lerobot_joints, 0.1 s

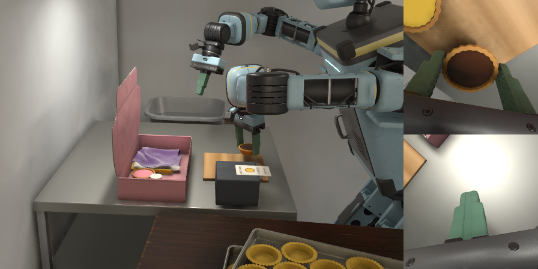R joints 131 49 -105 104 101 -60 -2, 546 -186 175, 25 34 -91, 82 -57 1, 0. L joints 114 18 -101 108 94 -76 126, 387 11 53, -11 -8 -99, 60 -80 0, 64. Torso joints 433. Base. Camera 509 1333 580, 2 -94 -35, -100 -3 3
{"right_j1.pos": 131.4, "right_j2.pos": 49.1, "right_j3.pos": -105.4, "right_j4.pos": 104.2, "right_j5.pos": 101.0, "right_j6.pos": -60.4, "right_j7.pos": -2.1, "right_grip.pos": 0, "left_j1.pos": 114.2, "left_j2.pos": 18.4, "left_j3.pos": -100.6, "left_j4.pos": 108.5, "left_j5.pos": 93.6, "left_j6.pos": -75.6, "left_j7.pos": 125.7, "left_grip.pos": 58, "t1.pos": 432.7, "forward.pos": 0.0, "left.pos": 0.0, "turn_left.pos": 0.0}

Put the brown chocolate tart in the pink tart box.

{"right_j1.pos": 131.4, "right_j2.pos": 49.1, "right_j3.pos": -105.5, "right_j4.pos": 104.2, "right_j5.pos": 101.0, "right_j6.pos": -60.4, "right_j7.pos": -2.1, "right_grip.pos": 0, "left_j1.pos": 114.5, "left_j2.pos": 18.5, "left_j3.pos": -100.1, "left_j4.pos": 108.6, "left_j5.pos": 94.1, "left_j6.pos": -76.0, "left_j7.pos": 125.7, "left_grip.pos": 58, "t1.pos": 432.7, "forward.pos": 0.1, "left.pos": -0.2, "turn_left.pos": 0.0}
